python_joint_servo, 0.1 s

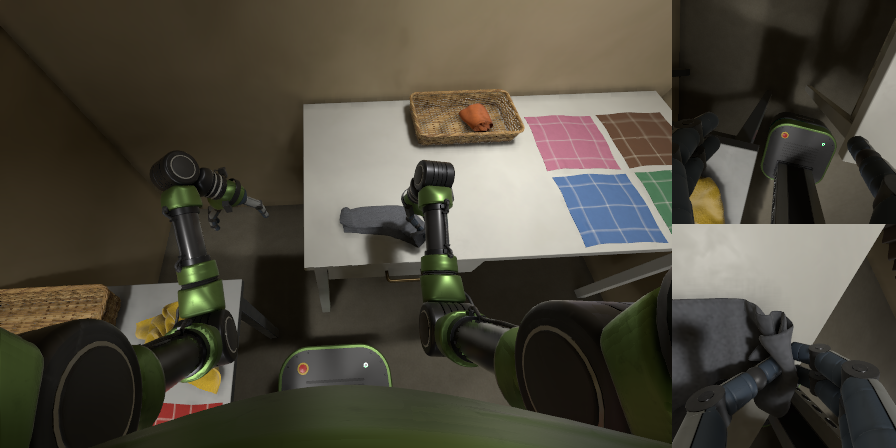R joints 5 9 94 8 -95 133, 483 -291 860, -35 -33 -87, -63 -60 48, 3, tips 0 -9 143, 12 12 146, -12 11 146. L joints 12 9 107 44 -111 106, 507 238 948, 0 0 -100, 17 -98 0, 116, tips 0 67 145, 12 -66 147, -12 -66 147. Torso joints 677. Base. Head -3 62. Camera 98 -3 1663, 47 -2 -88, -5 -100 0
right.servo_j([0.087, 0.151, 1.637, 0.144, -1.657, 2.316])
right.gripper.move(0.003)
right.move_thumb(0.000, -0.009, 0.143)
right.move_index(0.012, 0.012, 0.146)
right.move_middle(-0.012, 0.011, 0.146)
left.servo_j([0.209, 0.163, 1.864, 0.761, -1.937, 1.853])
left.gripper.move(0.116)
left.move_thumb(0.000, 0.067, 0.145)
left.move_index(0.012, -0.066, 0.147)
left.move_middle(-0.012, -0.066, 0.147)
torso.move(0.677)
base.move(0.000, 0.000, 0.000)
head.move(-0.052, 1.082)

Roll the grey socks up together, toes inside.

right.servo_j([0.029, 0.208, 1.569, 0.081, -1.698, 2.330])
right.gripper.move(0.000)
right.move_thumb(0.000, -0.003, 0.141)
right.move_index(0.012, 0.005, 0.144)
right.move_middle(-0.012, 0.004, 0.143)
left.move_thumb(0.000, 0.067, 0.146)
